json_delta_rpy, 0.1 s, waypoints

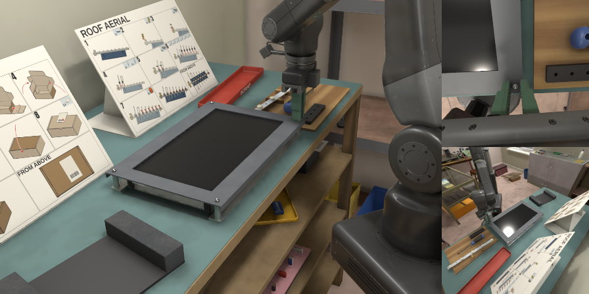R 446 51 59, 0 0 -100, 66 -75 0, 15. Base. Camera -507 599 549, 83 -30 -47, -36 -93 -4

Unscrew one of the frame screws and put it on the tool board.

{"arm": {"position": {"x": -0.3, "y": -0.4, "z": -0.5}, "rotation": {"roll": 0.0, "pitch": 0.1, "yaw": -13.0}, "grip": 0.00}, "base": {"forward": -0.1, "left": -0.1, "turn_left": 0.0}}
